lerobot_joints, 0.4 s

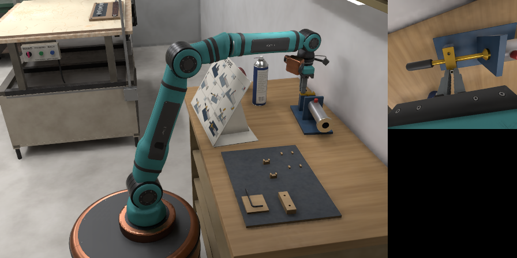R joints -10 16 79 0 86 -165, 806 137 116, 0 0 -100, -8 -100 0, 8. Base. Camera 94 -1432 863, 12 86 -49, 99 -15 -3
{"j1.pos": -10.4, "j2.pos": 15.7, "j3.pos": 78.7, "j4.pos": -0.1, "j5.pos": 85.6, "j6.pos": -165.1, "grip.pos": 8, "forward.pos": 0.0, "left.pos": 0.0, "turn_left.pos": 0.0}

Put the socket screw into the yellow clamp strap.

{"j1.pos": -10.4, "j2.pos": 15.7, "j3.pos": 78.6, "j4.pos": -0.1, "j5.pos": 85.7, "j6.pos": -165.1, "grip.pos": 21, "forward.pos": 0.0, "left.pos": 0.0, "turn_left.pos": 0.0}
